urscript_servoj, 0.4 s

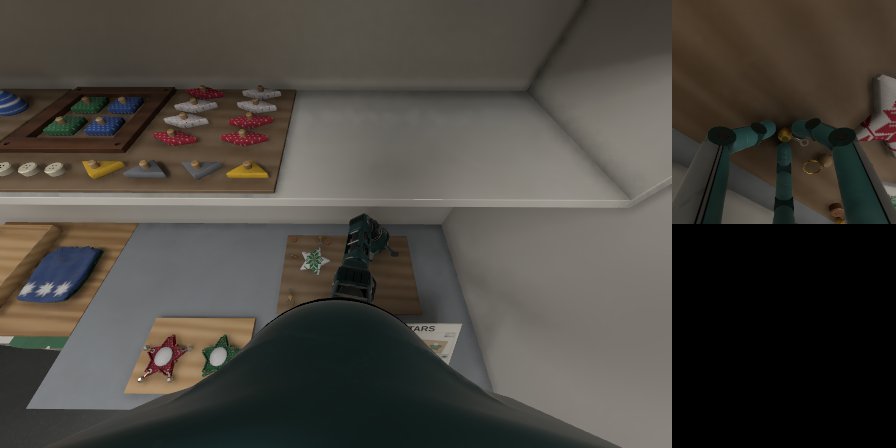R joints 10 31 46 -40 -64 -99, 539 -149 25, 0 1 -100, -22 98 1, 24, tips 0 -21 152, 17 10 152, -18 10 152. Torso joints 795. Base. Camera 102 0 878, 56 0 -83, 1 -100 0
servoj([0.1825, 0.5329, 0.7984, -0.7060, -1.1255, -1.7284])
rq_move(213)
set_thumb([0.000, -0.021, 0.152])
set_index([0.017, 0.010, 0.152])
set_middle([-0.018, 0.010, 0.152])
set_torso([0.795])
set_base([0.000, 0.000, 0.0000])

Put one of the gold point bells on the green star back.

servoj([0.1815, 0.5414, 0.7735, -0.7129, -1.1185, -1.7084])
rq_move(214)
set_base([0.000, 0.000, 0.0002])
